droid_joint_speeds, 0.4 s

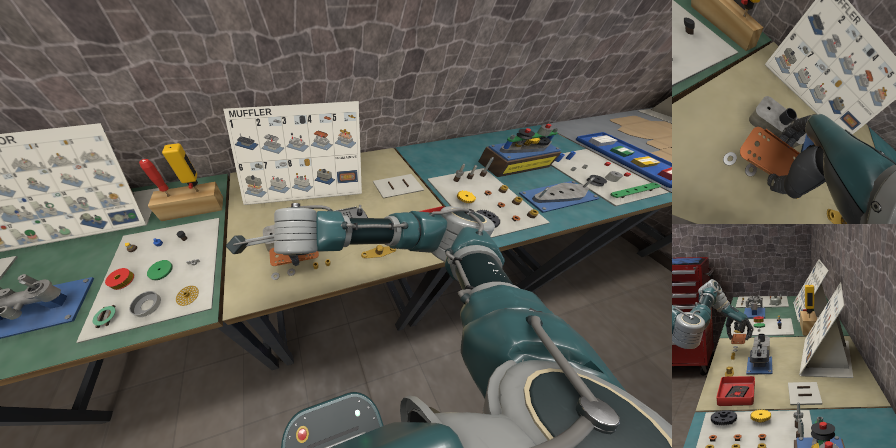R joints 62 33 -73 124 34 -99 80, 473 -10 69, 0 1 -100, 100 -2 0, 51, tips 15 15 124, 24 80 125, 6 80 125, -10 41 58, -21 40 52. Torso joints 688. Base. Head -16 49. Camera 129 -24 547, 63 -18 -75, -28 -96 0

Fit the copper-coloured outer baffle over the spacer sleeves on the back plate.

[0.10, 0.47, 0.31, -0.09, 0.37, 0.28, -0.46, 0.62, 0.000, 0.000, 0.000, 0.000, 0.000, 0.000, 0.000, 0.000, 0.000, -0.001, 0.006, -0.005, -0.002, 0.004, -0.003, 0.000, 0.000, 0.000, 0.000, 0.00, 0.00]
